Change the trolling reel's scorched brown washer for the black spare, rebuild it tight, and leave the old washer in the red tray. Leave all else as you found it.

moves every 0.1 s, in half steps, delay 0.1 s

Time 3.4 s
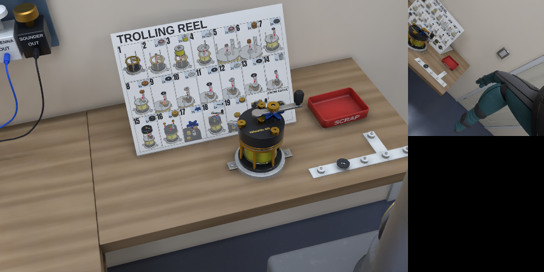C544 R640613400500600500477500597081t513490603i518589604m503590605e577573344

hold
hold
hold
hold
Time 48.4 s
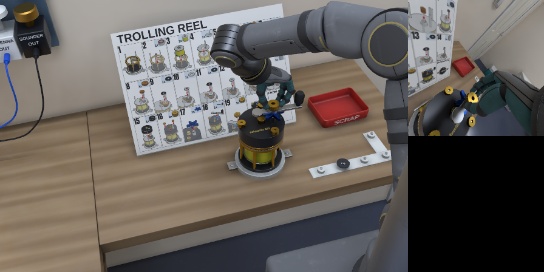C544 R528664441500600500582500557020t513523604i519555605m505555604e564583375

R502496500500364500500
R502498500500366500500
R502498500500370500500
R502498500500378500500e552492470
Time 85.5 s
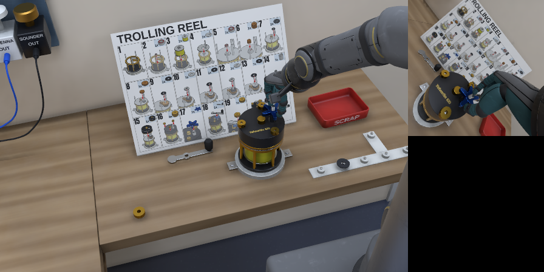C544 R530668442500600500461500592015t513519605i513557605m505536562e568575360

Rt500505499i500495499m500500499
R500500500t500506499i500493499m500500497
Rt500505499i500495499
Rt500505499i500494499
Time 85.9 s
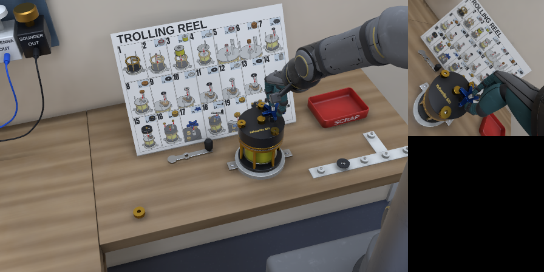C544 R530667442500600500461500592011t513522604i513554605m505536561e568575360

Rt501506499m500500497
Ri501494498
Rm500500497
hold
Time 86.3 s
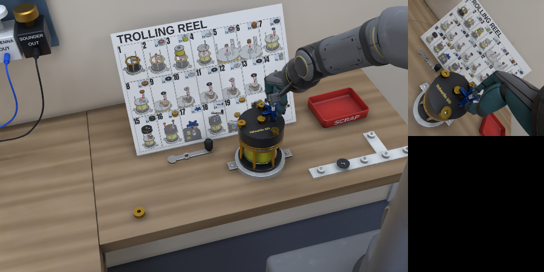C544 R530667442500600500461500592010t513522604i513554605m505537557e568575360

hold
R500488500
R500474500
R500462500
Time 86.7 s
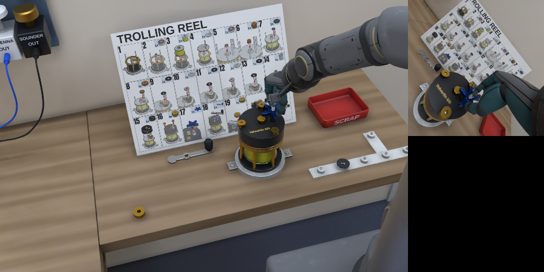C544 R530667441500600500461500592010t513522604i513554605m505537556e568575359

R498458500t500507499i501493499m500501499
R485462496
R466470489
R432480480
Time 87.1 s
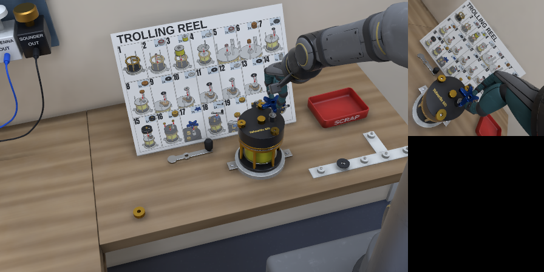C544 R528660441500600500461500592011t513523605i513554606m505537555e567574355

R402490470
R382496465
R373500462i501493498
R373506462t500508498i501491497m500500499
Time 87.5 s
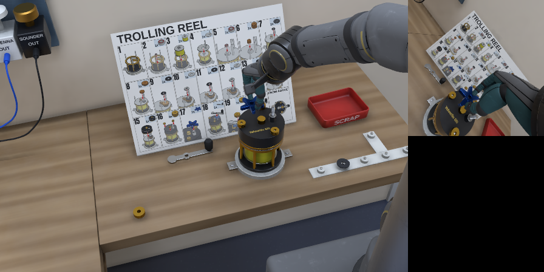C544 R512658436500600500461500592011t513523605i513554606m505537555e563575356

R373516461t501510498i502490497e462518540
R377534462t501511497i502489497
R383550465t501513496i502488496m500500499
R388562466t501514496i502487496
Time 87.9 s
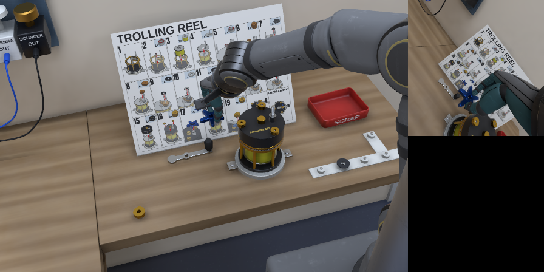C544 R491662430500600500461500592010t513523605i513553605m505537554e555578364

R390568466
R392572466t501514496i502486495
R392572466
R394572467
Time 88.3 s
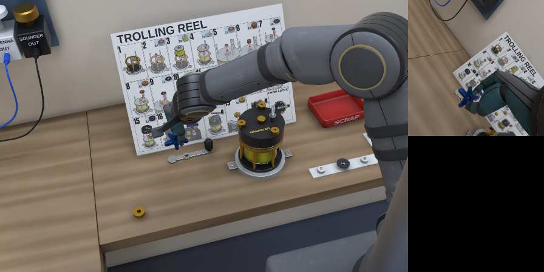C544 R472673424500600500461500592009t512524604i514553605m505537553e542586370

R394572467
R394572467
R394572467
R399570471
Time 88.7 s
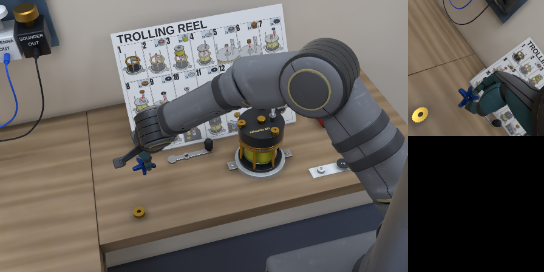C544 R456684419501600500461500592009t512523604i513553605m505537553e531596373

R409570473
R438570481
R468568491
R491554497
